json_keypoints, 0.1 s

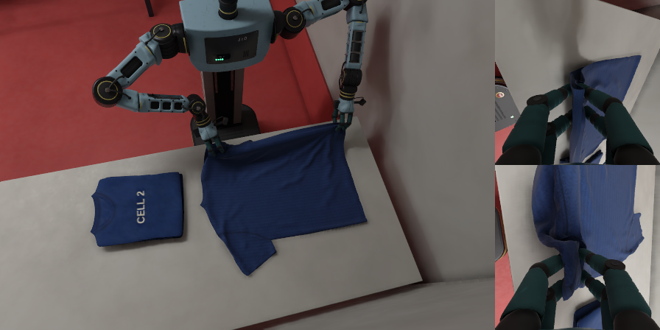R 392 -116 98, 54 24 -80, 83 -5 55, 0, tips 18 -8 132, 19 7 133, -19 7 132, -19 -4 132. L 391 423 98, 55 -14 -82, 83 0 56, 0, tips 19 5 132, 19 -10 132, -19 0 129, -19 14 130. Base. Camera 966 -187 1362, -36 13 -93, 22 97 5
{"right": {"points": [326.6, -145.7, 194.6, 383.4, -115.8, 92.7, 400.1, -116.8, 103.7], "thumb": [17.9, -8.3, 132.0], "index": [18.6, 7.2, 132.6], "middle": [-18.6, 7.3, 132.2], "ring": [-18.6, -4.4, 131.7]}, "left": {"points": [324.5, 439.8, 197.0, 398.9, 422.5, 103.9, 382.3, 422.5, 92.7], "thumb": [19.0, 4.7, 131.8], "index": [18.6, -9.8, 132.4], "middle": [-18.6, 0.4, 128.7], "ring": [-18.6, 13.8, 129.7]}, "base": [0.0, 0.0, 0.000]}

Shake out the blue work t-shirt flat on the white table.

{"right": {"points": [326.6, -142.6, 184.4, 379.7, -116.0, 79.7, 396.8, -116.4, 90.1], "thumb": [18.6, 19.4, 114.2], "index": [18.6, -32.3, 102.8], "middle": [-18.6, -30.4, 103.3], "ring": [-18.6, 31.8, 102.7]}, "left": {"points": [324.7, 438.0, 183.5, 395.4, 421.9, 87.3, 378.3, 421.8, 76.9], "thumb": [18.5, -22.3, 114.8], "index": [18.6, 29.7, 103.6], "middle": [-18.6, 28.9, 105.5], "ring": [-18.6, -17.6, 110.7]}, "base": [-0.1, 0.0, 0.000]}
